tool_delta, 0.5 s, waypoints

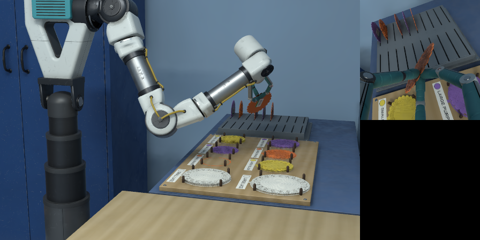R 288 335 1894, 23 64 73, 50 57 -65, 0, tips 0 -7 199, 4 3 199, -4 3 199. Base. Camera 1300, 0 22 98, 100 0 0

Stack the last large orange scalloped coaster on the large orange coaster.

R465673397497497573512t500514494i482489491m517489491 B500500500
